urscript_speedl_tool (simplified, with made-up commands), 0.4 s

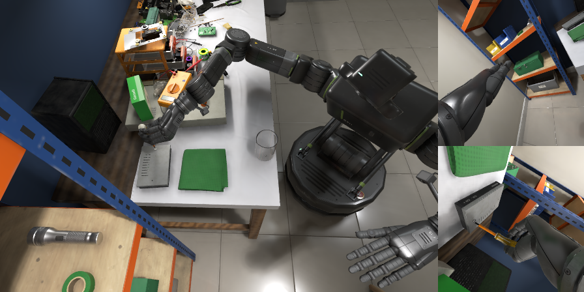R -278 641 438, -97 26 0, 4 14 -99, 14, tips 15 32 124, 21 60 126, 4 61 125, -12 60 121, -27 58 110. L 317 651 81, -39 91 -16, 84 42 34, 30, tips 56 -104 75, 27 -144 97, 5 -154 101, -18 -145 98, -39 -121 88. Camera 1530, -6 86 51, 100 7 0

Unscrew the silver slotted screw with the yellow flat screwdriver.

right: speedl(in_tool([0.000, 0.007, 0.002, 0.00, 0.00, 0.00]), a=5)
right: rq_move(255)
right: set_thumb([0.000, 0.000, 0.000])
right: set_index([0.000, 0.000, 0.000])
right: set_middle([0.000, 0.000, 0.000])
right: set_ring([0.000, 0.000, 0.000])
right: set_little([0.000, 0.000, 0.000])
left: speedl(in_tool([0.000, 0.000, 0.000, 0.00, 0.00, 0.00]), a=5)
left: rq_move(174)
left: set_thumb([0.000, 0.000, 0.000])
left: set_index([0.000, 0.000, 0.000])
left: set_middle([0.000, 0.000, 0.000])
left: set_ring([0.000, 0.000, 0.000])
left: set_little([0.000, 0.000, 0.000])
